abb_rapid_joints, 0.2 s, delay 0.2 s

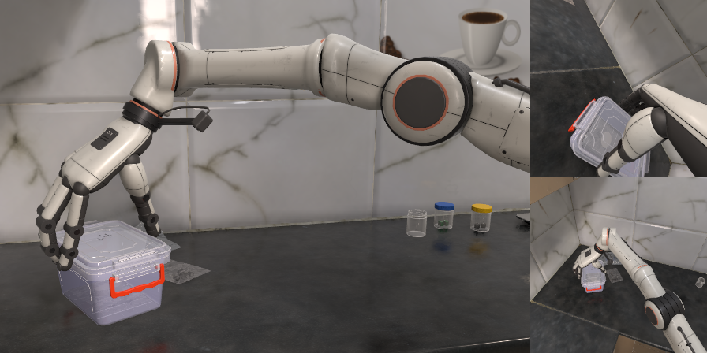R joints -47 64 26 4 86 -105, 541 652 109, 19 0 -98, -47 88 -9, 133, tips 21 -12 176, 30 143 179, 6 142 178, -18 143 173, -39 138 150. Torso joints 502. Camera -310 578 395, 96 -20 -22, -21 -98 0
MoveAbsJ [-46.7,64.4,26.5,4.0,85.5,-104.6], vmax, fine, tool0;
g_MoveTo 133.3;
Set_thumb [20.5,-12.0,176.3];
Set_index [29.9,142.9,178.7];
Set_middle [5.8,142.5,178.1];
Set_ring [-17.5,143.1,172.9];
Set_little [-39.1,138.3,150.4];
Set_torso [502.0];

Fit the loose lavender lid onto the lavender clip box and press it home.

MoveAbsJ [-46.5,62.8,30.3,5.3,83.3,-105.1], vmax, fine, tool0;
g_MoveTo 118.3;
Set_thumb [20.7,-4.9,178.6];
Set_index [30.1,142.0,179.1];
Set_middle [5.9,141.2,178.5];
Set_ring [-17.5,143.4,173.1];
Set_little [-39.6,140.3,149.9];
